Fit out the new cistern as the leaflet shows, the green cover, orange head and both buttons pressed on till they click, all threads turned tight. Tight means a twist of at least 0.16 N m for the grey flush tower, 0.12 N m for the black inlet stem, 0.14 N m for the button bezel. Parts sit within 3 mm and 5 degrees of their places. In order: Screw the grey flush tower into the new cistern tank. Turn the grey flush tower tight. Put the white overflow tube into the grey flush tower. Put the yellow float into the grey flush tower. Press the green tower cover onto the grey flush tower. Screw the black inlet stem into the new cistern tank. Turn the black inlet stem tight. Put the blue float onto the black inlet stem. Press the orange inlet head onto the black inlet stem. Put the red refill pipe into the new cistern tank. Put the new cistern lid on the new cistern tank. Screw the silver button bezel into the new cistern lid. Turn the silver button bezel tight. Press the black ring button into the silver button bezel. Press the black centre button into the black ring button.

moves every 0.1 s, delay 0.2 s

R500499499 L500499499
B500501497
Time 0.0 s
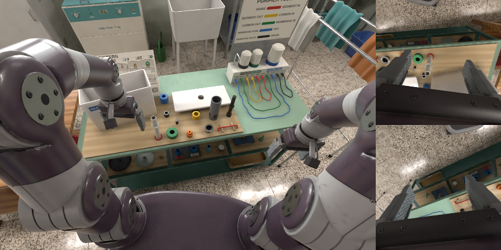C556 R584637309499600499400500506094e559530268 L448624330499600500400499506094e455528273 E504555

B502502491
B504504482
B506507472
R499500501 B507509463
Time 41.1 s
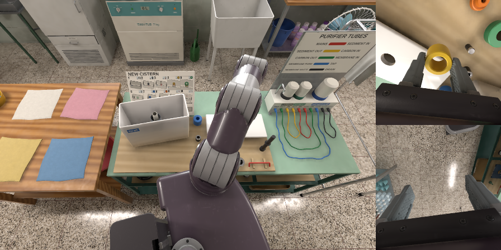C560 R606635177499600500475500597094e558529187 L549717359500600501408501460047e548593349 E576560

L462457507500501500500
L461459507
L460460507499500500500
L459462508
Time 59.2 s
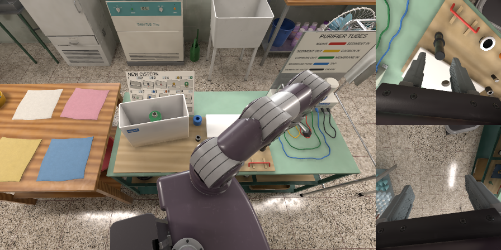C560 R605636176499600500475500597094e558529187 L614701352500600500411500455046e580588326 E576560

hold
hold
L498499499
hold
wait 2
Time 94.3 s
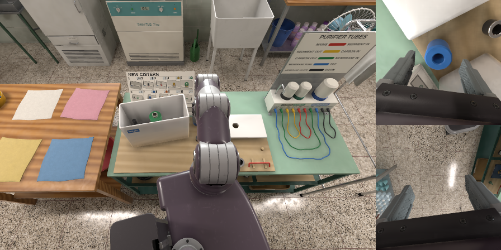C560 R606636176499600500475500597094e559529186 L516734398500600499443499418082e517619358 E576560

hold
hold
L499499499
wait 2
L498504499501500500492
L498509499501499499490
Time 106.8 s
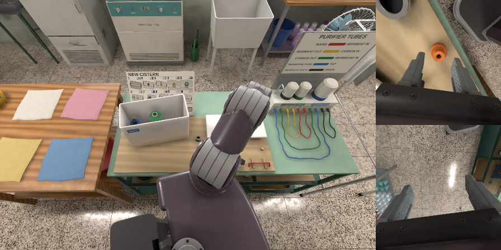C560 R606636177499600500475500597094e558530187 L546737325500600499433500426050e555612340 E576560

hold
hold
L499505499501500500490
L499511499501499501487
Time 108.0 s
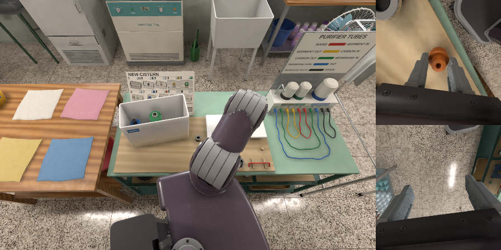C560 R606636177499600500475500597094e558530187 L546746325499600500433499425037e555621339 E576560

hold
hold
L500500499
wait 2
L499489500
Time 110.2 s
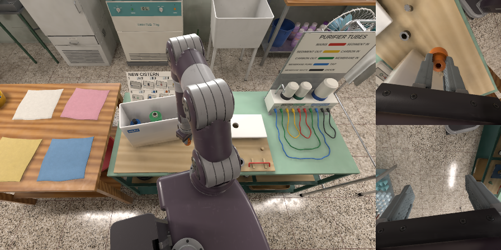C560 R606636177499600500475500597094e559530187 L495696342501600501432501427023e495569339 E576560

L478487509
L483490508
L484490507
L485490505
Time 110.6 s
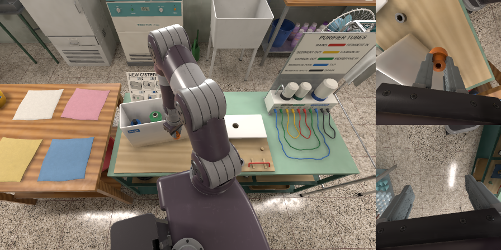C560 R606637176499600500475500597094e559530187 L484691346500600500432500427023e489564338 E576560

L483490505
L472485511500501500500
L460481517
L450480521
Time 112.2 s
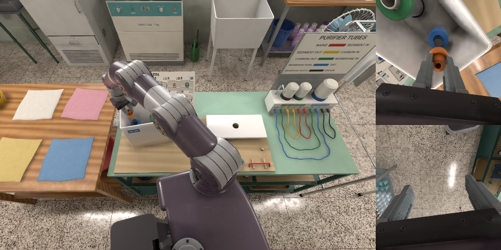C560 R606637176499600500475500597094e559530186 L422689374500600500430500428023e463590336 E576560

L501499500
hold
hold
L502499499
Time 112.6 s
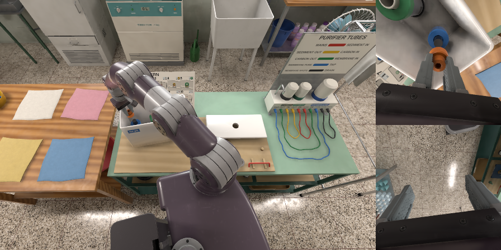C560 R606637176499600500475500597094e559530187 L422689375499600500430499428023e463590336 E576560

hold
L503503498
L504509497
L505516497
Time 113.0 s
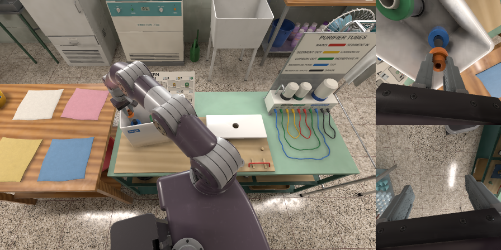C560 R606637176499600500475500597094e559530187 L422690374499600500430499428023e463590336 E576560

L506521496501500501500
L505520496
L503515498
L501511499
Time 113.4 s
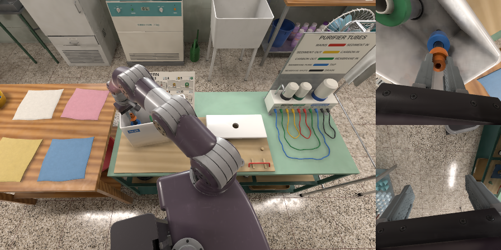C560 R606637176499600500475500597094e559530187 L424698373499600500430500428023e463594337 E576560

L501510499
L501509499
L501509499
L501510499
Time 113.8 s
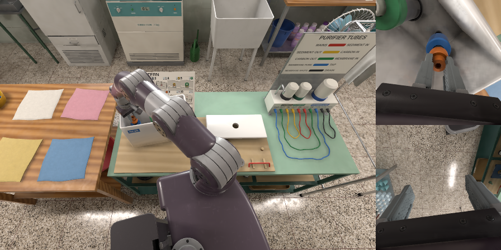C560 R606637176499600500475500597094e559530187 L424702373499600501430500428023e462598337 E576560

L501512499
L501513499
hold
L501505499
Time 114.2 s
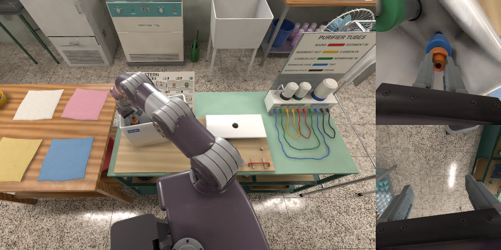C560 R606637177499600500475499597094e558531188 L423704374498600501430500428023e462601338 E576560

L501499499
L501496499
hold
hold
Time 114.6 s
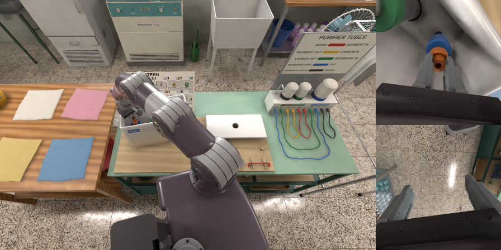C560 R606637176499600500475500597094e559530186 L424704373499600501430500428023e462600337 E576560

hold
L502498498
hold
hold
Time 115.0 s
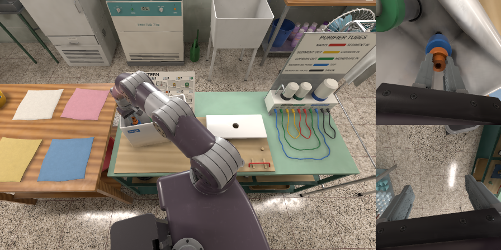C560 R606637176499600500475500597094e559530186 L424704373499600501430500428023e462600337 E576560

hold
L501498499
hold
hold
hold
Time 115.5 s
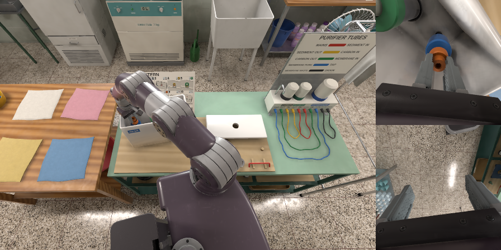C560 R606637176499600500475500597094e559530186 L424704373499600501430500428023e462599337 E576560

L501499499500500500511
hold
L502498499
L502490499
L502480499
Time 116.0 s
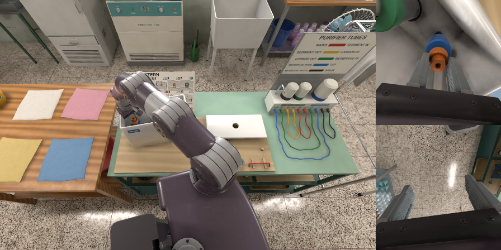C560 R606637176499600500475500597094e559530187 L424704373499600501430500428034e462600337 E576560

L509471498500503500500
L521467495500507499500
L538468492500513498500
L554472488499520497500
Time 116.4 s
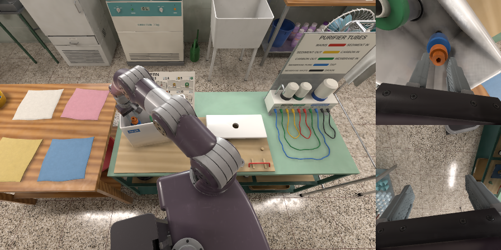C560 R606637176499600500475500597094e559530187 L427696373499600501428500430034e465588336 E576560

L564479486499523496500
L568484485500524494500
L570489484500525494500
L570493483500525494500
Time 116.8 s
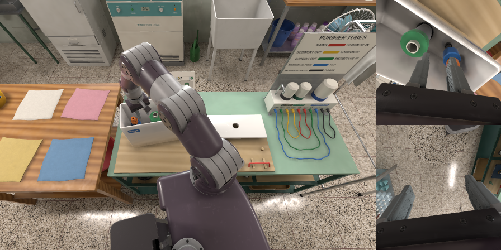C560 R606637177499600500475500597094e559530187 L449685369503600501412503453034e475570336 E576560

L571497482499525493500
L570500482499524493500
L570504483499525494500
L569507483498525494500
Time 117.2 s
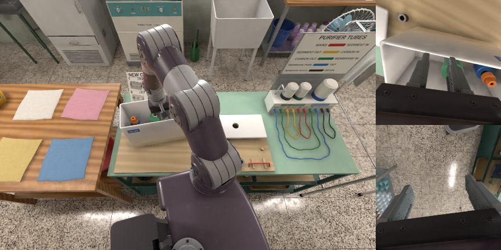C560 R606637177499600500475500597094e559530187 L478683363511599499401510487034e489562338 E576560

L568510482498525494500
L568512482498524494500
L567513483497524495500
L566514483497525495500
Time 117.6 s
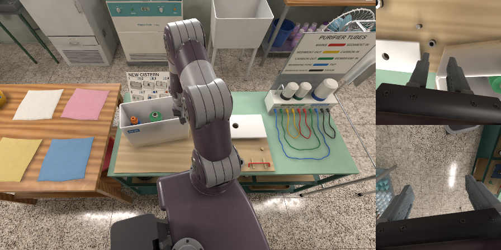C560 R606637177499600500475500597094e558530187 L506687356516598491404517523034e505564343 E576560

L566516482497525495500
L566517483496525495500
L565518483496525496500
L565519483497525496500
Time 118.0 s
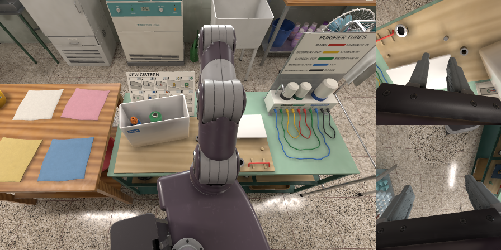C560 R606637177499600500475500597094e558530187 L530692351516597483417523550034e521568346 E576560

L564520483497524496500
L563520483496523495500
L563522484496524495500
L563524484497524495500
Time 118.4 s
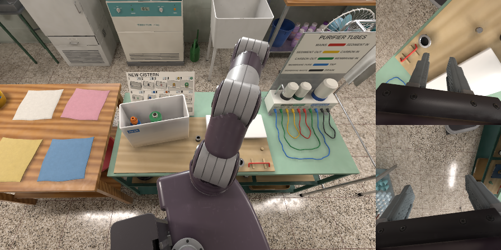C560 R606637177499600500475500597094e558530187 L561702344511595471443530577034e550581344 E576560

L562526484497523495500
L560528484497522494500
L554530486497520494500
L547533488498518495500
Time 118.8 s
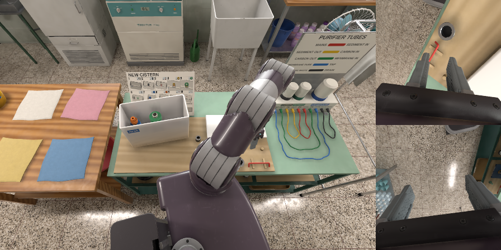C560 R606637177499600500475500597094e558530187 L584711339505593464470536588034e565592340 E576560

L533531491499512496500
L517526495500506497500
L506516498500502498500
hold
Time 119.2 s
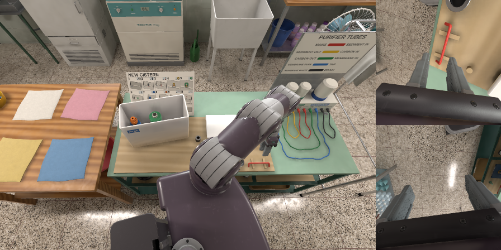C560 R605637176499600500475500597094e557530187 L603725334500592460496540592034e575615332 E576560

hold
hold
hold
R499503499e501504500 L500503499e502503501
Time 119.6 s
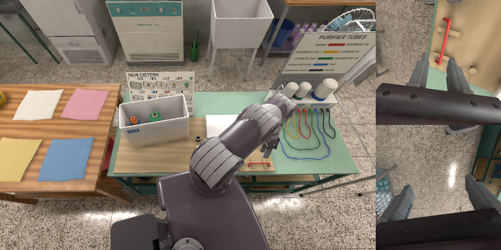C560 R605637176499600500475500597094e558530187 L605728334500592460497540591034e576617332 E576560

R499510499e501511500 L500510499e502510501
R499517499e500518500 L499517499e501518501
R499519499e499521500 L499519500e500520500
R499516500e499517500 L499516500e500517500
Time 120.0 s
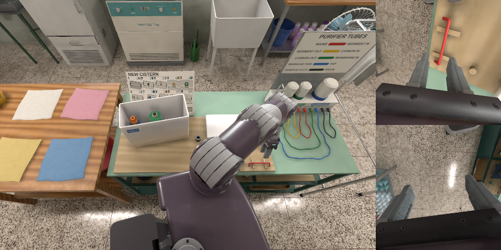C560 R605637176499600500475500597094e558532187 L605729334501592460497540592034e576619332 E576560

R499508500e500510500 L499508499
R499502499
hold
hold
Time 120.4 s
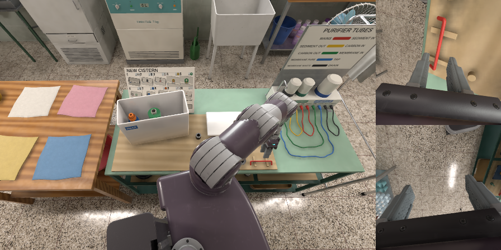C560 R605637177499600500475500597094e557530187 L605728334501592460497540592034e576617332 E576560

hold
L498505498499500499487
L496511495499501499481
L496515493499501499500
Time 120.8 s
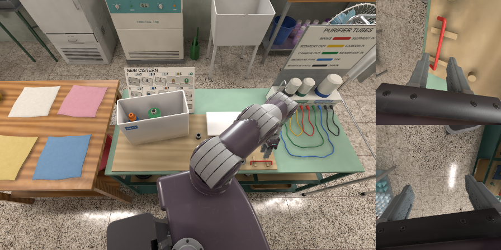C560 R605637176499600500475500597094e558530187 L605729334501591459498541591032e576618333 E576560

L497517492499500499500
L498517492
L499516492
L500514492
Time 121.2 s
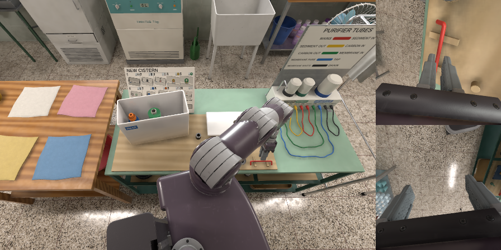C560 R605637176499600500475500597094e558530187 L603735331501591458498542591015e575623332 E576560

L500512493
L499507496
hold
L499499499
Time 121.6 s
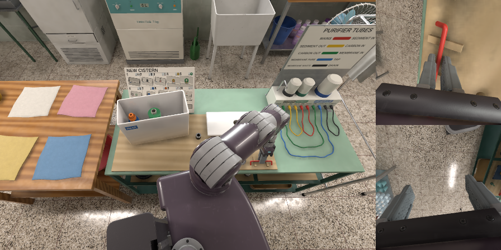C560 R605637176499600500475500597094e558530187 L604741329501591458498542591015e575629330 E576560

hold
hold
L499499500500500500485
hold
hold
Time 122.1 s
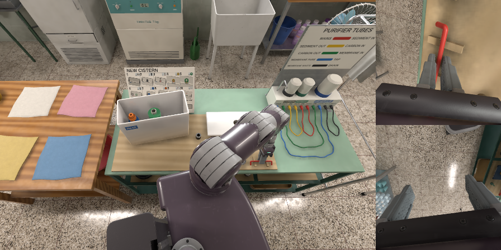C560 R605637176499600500475500597094e558530187 L604741328502591458498542591013e575630329 E576560

hold
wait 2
L499488500
L496476501501500500500
L484463506504499502500
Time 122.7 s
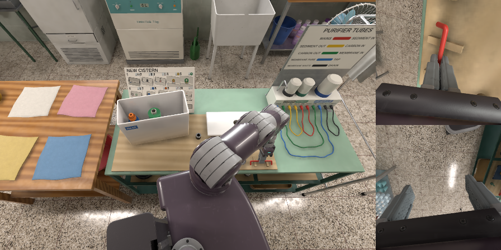C560 R605637176499600500475500597094e558530187 L603741328502591458498542591007e575628330 E576560

L468457510507499505500
L455454515510498508500
L447457517510498509500
L442459518510498509500
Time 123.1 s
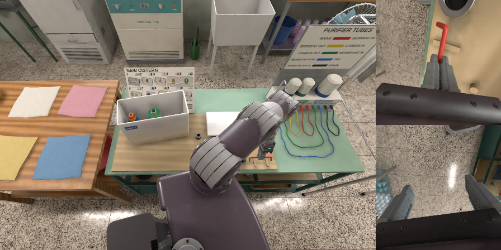C560 R605637176499600500475500597094e557530187 L597728331500593463496537593007e575611333 E576560

L441461518509497508500
L440463518508497505500
L440465517507497503500
L439467516507496500500
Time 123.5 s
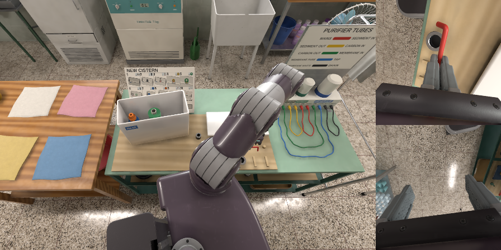C560 R605637176499600500475500597094e558530187 L571709339492597478488521597007e562584338 E576560

L439468516508495497500
L438469517509495496500
L439470516510496496500
L438471516512496497500
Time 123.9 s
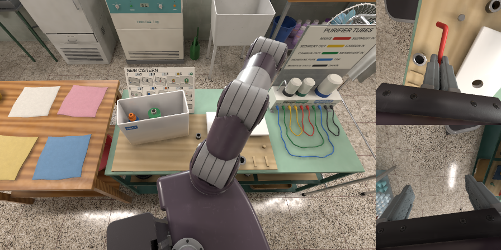C560 R606637176499600500475500597094e558530187 L546695346496599489482511598007e540568341 E576560

L437472517514496499500
Re500499500 L437473517514496501500e449480468
Re500498500 L435473519514496502500e454484457
L431473520514496505500
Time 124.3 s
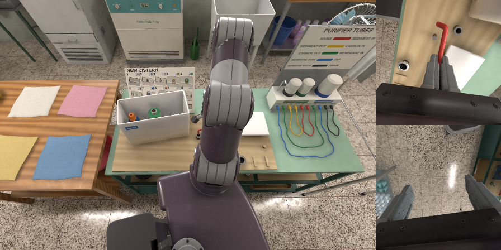C560 R606637176499600500475500597094e559530187 L521684352501600506477494597007e518557336 E576560

L430475520513496507500
L429478521512497508500
L429482522512498508500
L428488522511499507500
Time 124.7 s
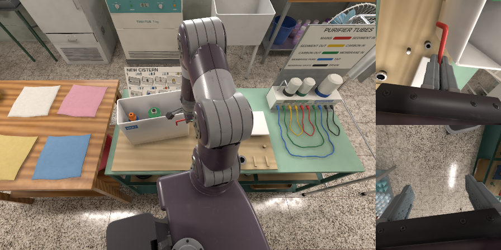C560 R606636177499600500475500597094e559529187 L493674360494596526473474593007e502552324 E576560

L428494522511501505500
L429501522511502503500
L431507522511504503500
L438513520510504502500
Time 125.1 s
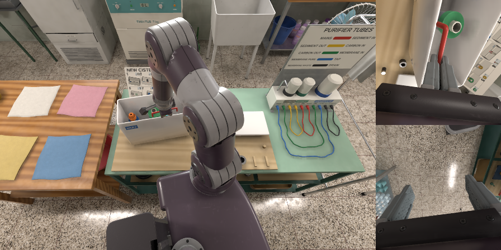C560 R606636177499600500475499597094e559529187 L464671368488591540476458587007e484555325 E576560

L449518516508504502500
L467520510506503502500
L483518505
L494511502
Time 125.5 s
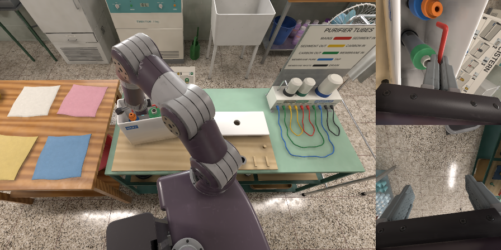C560 R606636176499600500475499597094e559529187 L441678376490585551482448583007e469567326 E576560

L499503500501500501500
hold
hold
hold
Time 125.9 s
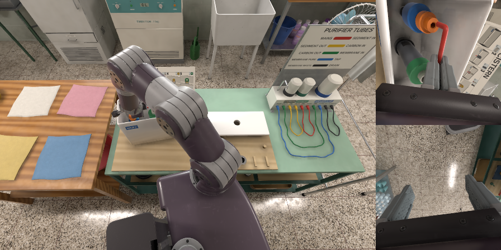C560 R606636176499600500475500597094e559529187 L438683376489584553483446582007e467571326 E576560

hold
hold
L502499500
hold
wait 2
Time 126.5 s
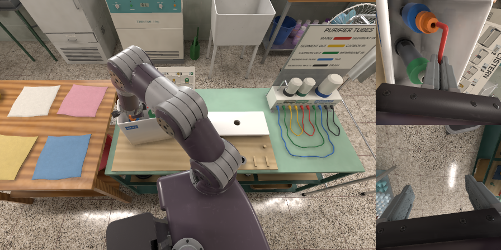C560 R606636176499600500475500597094e559529187 L438683377489584553483446582007e467571326 E576560

L503502500
L504507501
L504509501
L502508500
L501507499
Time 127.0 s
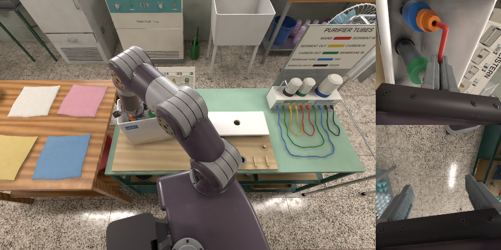C560 R606636177499600500475500597094e559529187 L439684377489584553483446582007e467572327 E576560

L501507499
L501507499
L501507499
L501504499
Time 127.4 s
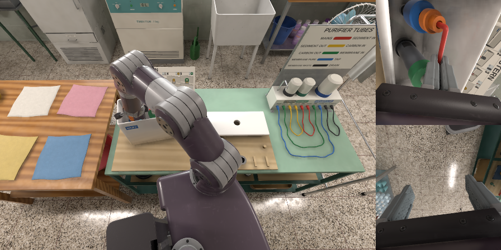C560 R606636176499600500475500597094e559529187 L439688377489584553483446582007e467576328 E576560

hold
hold
hold
hold
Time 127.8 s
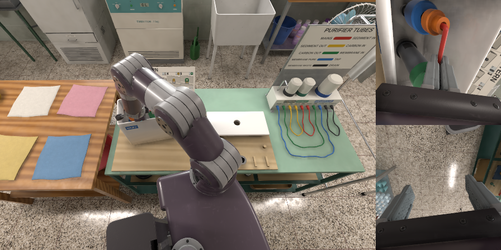C560 R606636176499600500475500597094e559529187 L439690377489584553483446582007e466577328 E576560

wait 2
L501498498
hold
L501499498499499500500
hold
L501499498500500500510
hold
L502494496
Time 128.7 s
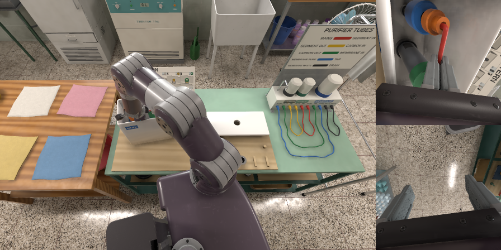C560 R606636176499600500475500597094e559529186 L439690377489584553483446582007e466577328 E576560

L503485491500499500500
L510477488498499501500
L522472489496500501500
L535473494494501502500
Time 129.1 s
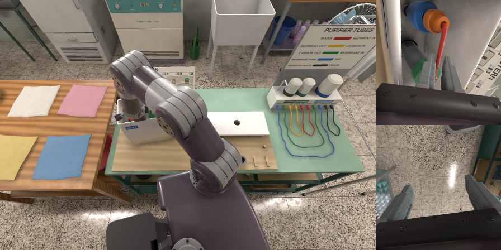C560 R606636176499600500475500597094e559529187 L440686375488584553482446582017e467575327 E576560

L546477499492501503497
L554483502491501502500
L557488503492501502500
L557491504493502501496
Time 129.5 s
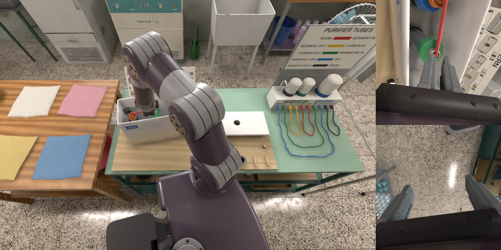C560 R606636177499600500475500597094e559529187 L458675374485589544485454588014e484560327 E576560

L557494503494503498500
L558497504495503496500
L559500505495503495500
L559504506495504495500
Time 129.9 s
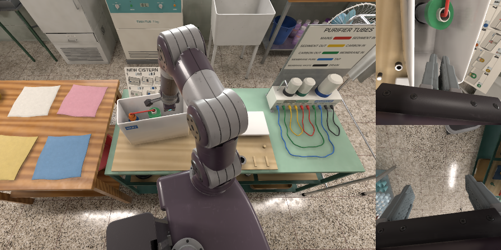C560 R606636177499600500475500597094e558529187 L477672375486592537487461591009e497557326 E576560

L559508507495504494500
L560512507495503494497
Re500499500 L558516506495503494500e527505532
L557520505494503495500
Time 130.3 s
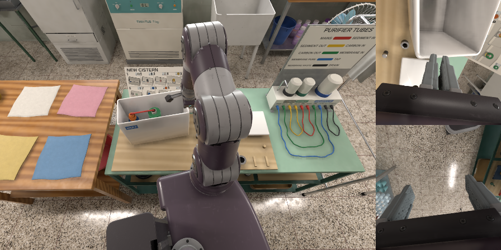C560 R606636177499600500475500597094e559529187 L504675380495595530488470595002e511557332 E576560

Re500499500 L555523503494503496500e530517525
Re500499500 L555525503494503496500e531523516
L554525503494503497500
L553526504494502498500
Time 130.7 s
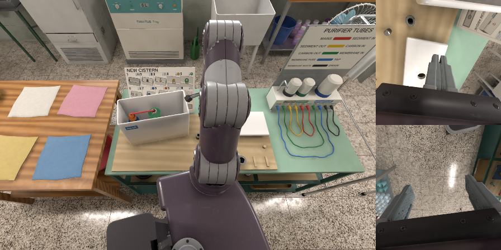C560 R606636176499600500475500597094e559530186 L526684382501598521491479597002e523564341 E576560

L551527505494502498500
L550529505494502498500
L549530504495502499500
L550534505495502500500
